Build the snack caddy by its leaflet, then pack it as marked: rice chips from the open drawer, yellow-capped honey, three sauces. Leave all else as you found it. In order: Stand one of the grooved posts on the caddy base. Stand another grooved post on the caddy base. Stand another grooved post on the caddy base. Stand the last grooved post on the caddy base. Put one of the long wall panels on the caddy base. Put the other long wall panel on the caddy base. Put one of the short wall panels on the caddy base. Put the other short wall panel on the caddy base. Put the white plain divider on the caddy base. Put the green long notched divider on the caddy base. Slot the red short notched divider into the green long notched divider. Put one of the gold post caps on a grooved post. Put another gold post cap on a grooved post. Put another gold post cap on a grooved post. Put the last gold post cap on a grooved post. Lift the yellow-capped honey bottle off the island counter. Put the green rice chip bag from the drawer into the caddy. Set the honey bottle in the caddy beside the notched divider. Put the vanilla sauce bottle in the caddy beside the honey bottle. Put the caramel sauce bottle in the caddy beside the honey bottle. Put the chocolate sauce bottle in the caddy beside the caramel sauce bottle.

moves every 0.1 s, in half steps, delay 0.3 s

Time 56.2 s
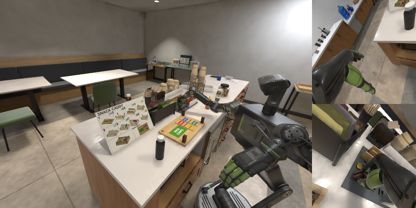C526 R570655575500600500424500565010t515528624i516562626m507544567r491540560l479540554e654642544 L580609332500600500599500515096t515512623i521394624m504394625r487393622l472396602e654594288

R499492498e505490503 L501494498
R499480498e505478503 L501482498e500482500
R502464499e502466501 L501464498e500466500
R502452499e500460500 L501454498e498458501
R501452498e498456501 L500454500e498458501
R499458498e500460500 L500462500e500460500
R501472498e503470497 L501474498e504468499
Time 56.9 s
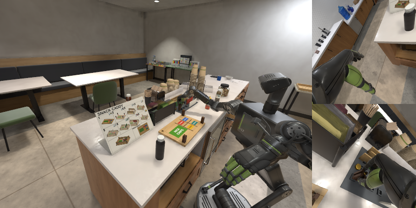C526 R570648575500600500424500565010t515528624i516562626m507544567r491540560l479540554e654635545 L580602332500600500599500515096t515512623i521394624m504394625r487393622l472396602e654588288

hold
hold
hold
hold
hold
